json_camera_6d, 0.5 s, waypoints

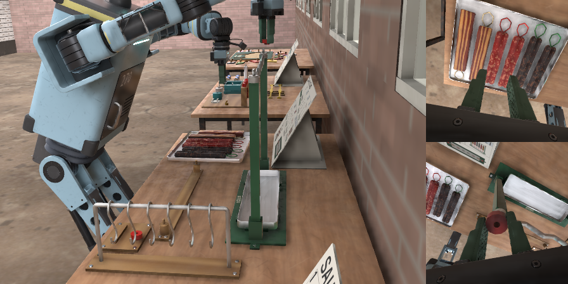R 170 -325 1475, 3 96 29, 51 24 -83, 27. L 39 -249 1870, 3 95 30, -15 30 -94, 30. Base. Camera 576, -4 -96 -29
{"right": {"position": [0.170, -0.325, 1.475], "rotation": [0.857, -0.175, 0.484, 0.514, 0.235, -0.825], "gripper": 0.027}, "left": {"position": [0.039, -0.249, 1.870], "rotation": [0.988, 0.013, -0.156, -0.153, 0.300, -0.942], "gripper": 0.030}, "base": [0.000, 0.000, 0.000]}

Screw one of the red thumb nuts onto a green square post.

{"right": {"position": [0.174, -0.322, 1.475], "rotation": [0.858, -0.180, 0.482, 0.513, 0.233, -0.826], "gripper": 0.000}, "left": {"position": [0.039, -0.249, 1.869], "rotation": [0.988, 0.013, -0.156, -0.153, 0.299, -0.942], "gripper": 0.030}, "base": [0.000, 0.000, 0.000]}
